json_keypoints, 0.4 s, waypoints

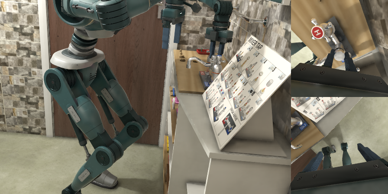R 397 -125 968, 0 0 -100, 0 -100 0, 110. L 511 164 873, 1 0 -100, 92 -40 1, 31. Base. Camera 751 -1166 1204, -36 85 -38, 91 41 7
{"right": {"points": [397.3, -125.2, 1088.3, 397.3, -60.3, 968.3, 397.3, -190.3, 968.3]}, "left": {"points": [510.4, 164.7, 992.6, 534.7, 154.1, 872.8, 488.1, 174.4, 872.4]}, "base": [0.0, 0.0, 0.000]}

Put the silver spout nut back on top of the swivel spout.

{"left": {"points": [509.7, 164.6, 991.6, 516.5, 145.0, 871.6, 504.6, 183.9, 871.5]}, "base": [-0.1, 0.0, 0.000]}
